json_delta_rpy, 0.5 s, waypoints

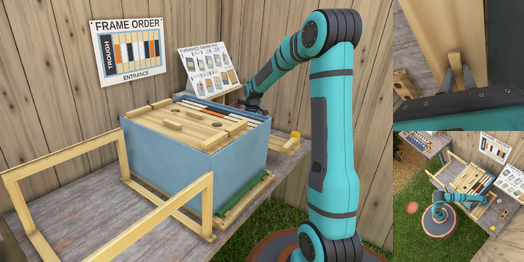R 513 -482 141, 1 -2 -100, 11 99 -2, 22. Base. Camera 95 644 716, 50 -75 -44, -83 -55 -1

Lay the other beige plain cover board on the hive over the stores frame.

{"arm": {"position": {"x": 9.1, "y": 16.9, "z": 188.5}, "rotation": {"roll": -2.4, "pitch": -0.1, "yaw": -0.7}, "grip": 0.11}, "base": {"forward": 0.1, "left": 0.1, "turn_left": 0.0}}
